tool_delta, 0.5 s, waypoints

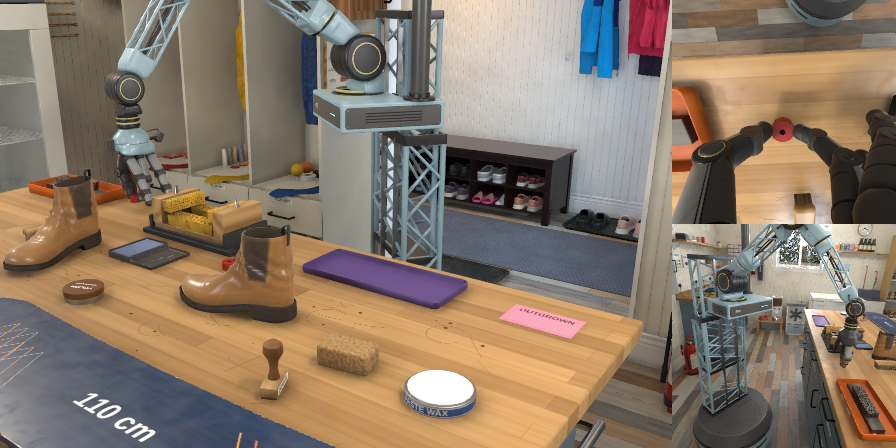R -540 480 1788, 1 100 0, 73 -1 -69, 25, tips 0 -27 175, 30 110 168, 0 21 177, -30 111 168. Base. Camera 530, 0 31 95, 100 1 0

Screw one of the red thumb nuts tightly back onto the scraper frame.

R494587436500500414485t500514496i500485508m500480492r500487508 B500500500
